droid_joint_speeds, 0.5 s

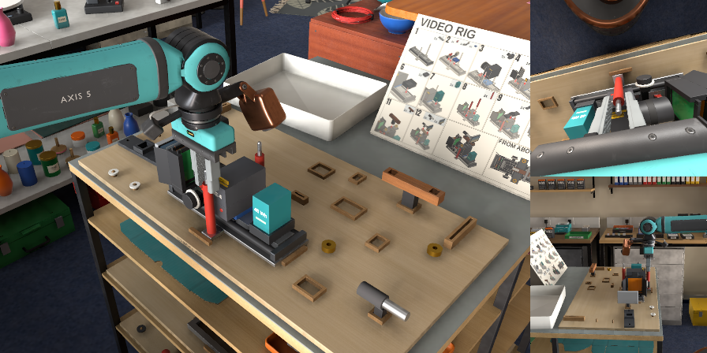R joints 25 -14 108 0 86 -8, 467 -190 135, 0 0 -100, 30 95 0, 23. Base. Camera -151 -637 665, 73 39 -57, 47 -88 -1

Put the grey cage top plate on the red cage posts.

[-0.22, 0.05, -0.24, 0.00, 0.19, -0.26, 0.68, 0.000, 0.000, 0.000]
